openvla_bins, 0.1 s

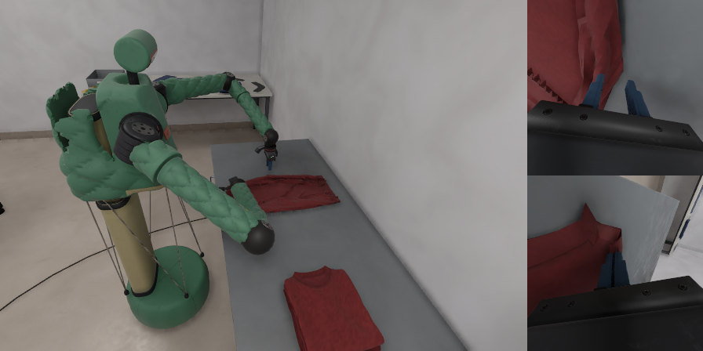R -173 68 1574, -20 5 98, -37 -93 -3, 2. L 33 -57 1668, -5 81 59, -22 -58 78, 36. Base. Camera 1814, 5 -81 -58

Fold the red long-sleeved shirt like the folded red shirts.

128 128 128 128 128 128 0 127 133 134 128 128 128 84 128 128 128
